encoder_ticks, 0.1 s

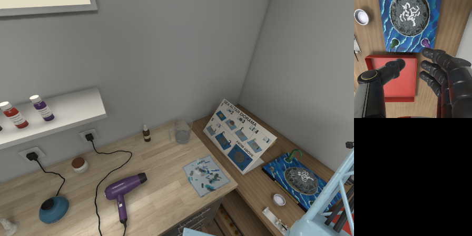R joints 24 31 -27 103 18 48 -9, 529 -458 238, 2 -2 -100, 64 -77 2, 34, tips 0 -29 176, 30 27 178, 0 27 178, -30 27 178. Torso joints 578. Base. Camera 22 222 897, 73 17 -66, 23 -97 0
2320,2405,1744,3225,2255,2594,1943,34,0,-29,176,30,27,178,0,27,178,-30,27,178,578,0,0,2048

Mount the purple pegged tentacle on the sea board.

done
